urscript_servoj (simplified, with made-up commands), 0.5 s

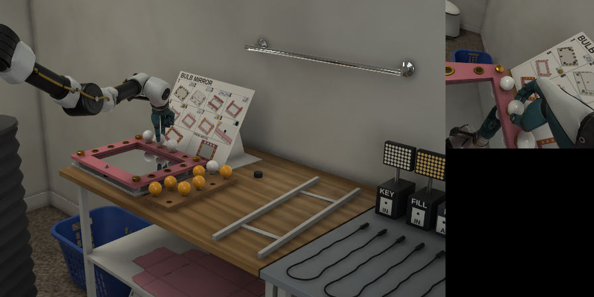R joints 48 15 44 27 -60 -29, 657 -344 85, 0 0 -100, 97 25 0, 28, tips 16 23 124, 23 66 125, 6 67 125, -10 43 56, -22 41 51. Torso joints 398. Base. Camera -1273 -1165 779, 90 27 -34, 29 -96 -1
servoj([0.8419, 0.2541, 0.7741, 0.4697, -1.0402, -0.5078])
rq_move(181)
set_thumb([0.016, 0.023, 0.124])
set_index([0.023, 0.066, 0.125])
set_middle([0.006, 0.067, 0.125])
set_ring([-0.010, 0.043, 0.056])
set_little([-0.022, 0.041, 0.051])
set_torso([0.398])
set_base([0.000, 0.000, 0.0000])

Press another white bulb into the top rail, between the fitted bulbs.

servoj([0.8774, 0.2487, 0.6522, 0.4869, -0.9646, -0.5563])
rq_move(222)
set_thumb([0.018, 0.061, 0.109])
set_index([0.021, 0.050, 0.119])
set_middle([0.005, 0.046, 0.115])
set_ring([-0.010, 0.043, 0.055])
set_little([-0.022, 0.041, 0.050])
set_base([0.000, 0.000, -0.0001])
